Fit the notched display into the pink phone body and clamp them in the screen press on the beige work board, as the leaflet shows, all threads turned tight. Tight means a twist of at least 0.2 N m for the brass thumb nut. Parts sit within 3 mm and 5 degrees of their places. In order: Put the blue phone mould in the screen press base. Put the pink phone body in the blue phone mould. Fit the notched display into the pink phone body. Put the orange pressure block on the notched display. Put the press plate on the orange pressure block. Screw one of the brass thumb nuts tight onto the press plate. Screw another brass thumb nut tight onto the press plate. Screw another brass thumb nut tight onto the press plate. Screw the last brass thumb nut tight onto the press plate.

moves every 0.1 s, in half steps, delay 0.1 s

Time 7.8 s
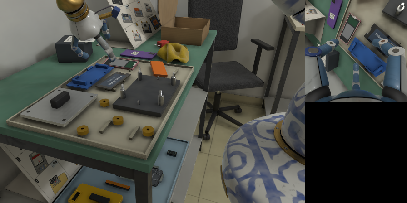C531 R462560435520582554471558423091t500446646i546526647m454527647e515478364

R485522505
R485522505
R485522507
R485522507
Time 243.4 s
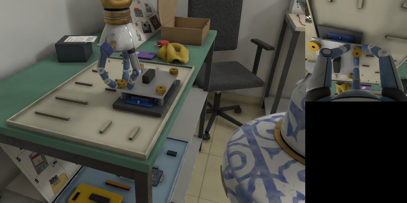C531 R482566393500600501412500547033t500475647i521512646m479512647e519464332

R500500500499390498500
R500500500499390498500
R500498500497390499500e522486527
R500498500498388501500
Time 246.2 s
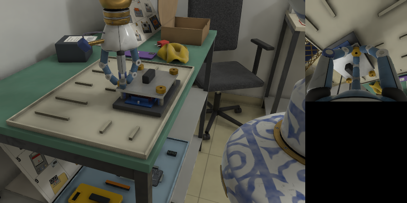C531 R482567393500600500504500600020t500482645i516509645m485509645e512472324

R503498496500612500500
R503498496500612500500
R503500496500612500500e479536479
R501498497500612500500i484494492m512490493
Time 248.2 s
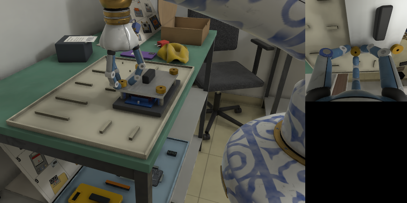C531 R482567393500600500573500432030t500476646i520511646m480511645e501492314

R503498501499396498500i502502501m498501501
R500500500499394498500
R500500500500394500500e514472507
R500498500500396500500
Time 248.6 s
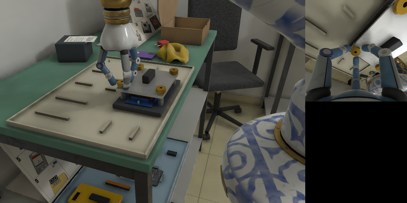C531 R482567393500600500600500504033t500475647i522512646m479512646e504485316

R500500500500396500500
R500498500500396500500e518468514
R500498500500396500500
R500500500500396500500e517470517
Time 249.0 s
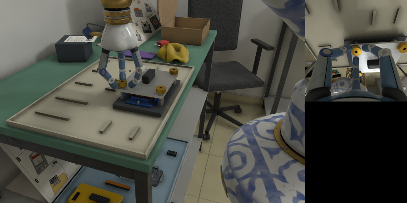C531 R482567393500600500568500573033t500475647i522512647m478512646e508478319

R502500499499396498500
R502500499499396498500
R500498500498396501500e521472521
R501498502498396501500
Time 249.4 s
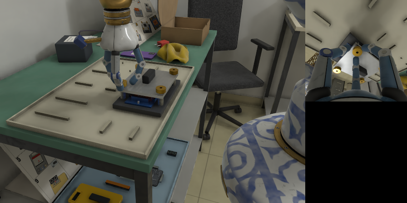C531 R482566393500600500496500600033t500475647i522512647m478512646e512472324

R500500500499396498500
R500500500499396498500
R500498500500396500500e522476523
R500498500500396500500
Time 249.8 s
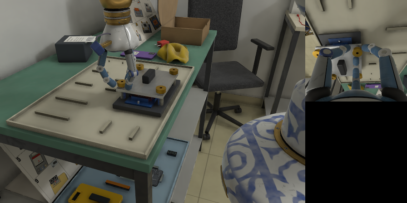C531 R483567393500600500427500568033t500475647i522512647m478512646e517466329

R499500498500396500500
R500500500500396500500e521482526
R500498500499396498500
R499498498499396498500
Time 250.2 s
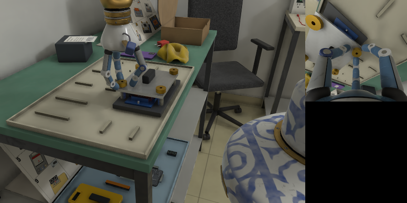C531 R483566393500600500400500496033t500475647i522512647m478512646e522462335

R500498500500396500500t500503500i498499500m502499500
R501500502498396501500t500508500i493496500m507496500e517488523
R500500500499404498500t500512500i490494500m510495500
R500500500500440500500t500504500i497498500m504498500
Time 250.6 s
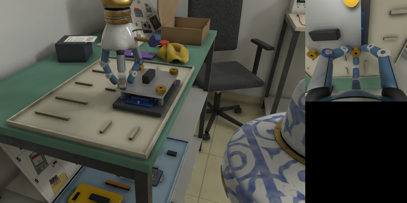C531 R483566393500600500430500428023t500481647i517510647m481510647e526459340

R502500499500488500500t500504497i494496496m509496495
R501502497500540500500t500513491i484491488m520490487
R499502498500580500500t500518489i478488484m526486482
R502500499500600500500t500520488i477489484m526485481
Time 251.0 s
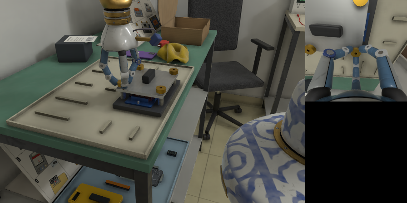C531 R482567393500600500417500444019t500483645i515507645m483510646e525460339

R502498499500604500500t500519489m525484482e478516471
R502498499500604500500
R502498499500606500500t500518490m524483483
R502498499500606500500i476489485
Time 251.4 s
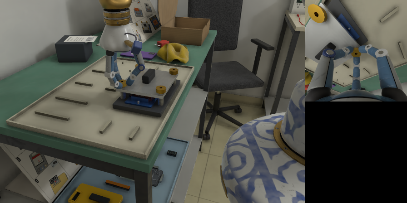C531 R482567393500600500402500518019t500484645i515507645m484511645e520463333

R502498499500604500500e478520471
R502498499500604500500
R504498500502606499500i475490484m523481482
R504498500502606499500e478526471
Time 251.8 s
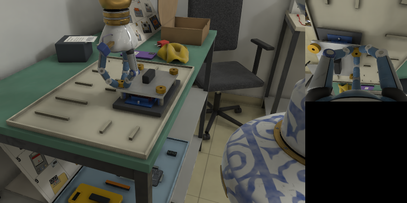C531 R482567393500600500442500582019t500484645i516508645m485511645e516468328

R504498500501604502500
R504498500501604502500
R504498500500606500500e477532473
R504498500500606500500
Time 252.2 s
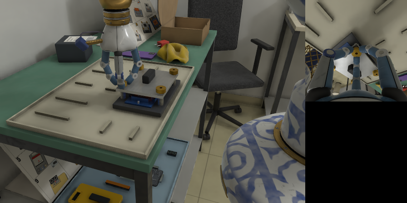C531 R482567393500600500516500599019t500484645i516508645m485510645e511474323

R506498499502604499500m522481483
R506496499500604500500
R505496497500604500500e480534481
R505498497500596500500i473491484m521482484
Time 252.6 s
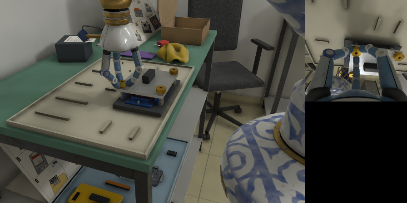C531 R482567393500600500580500560019t500483645i516507645m485509645e507480319

R504498498500586500500
R504498498500582500500
R503496496500582500500e487528486
R503498496500582500500
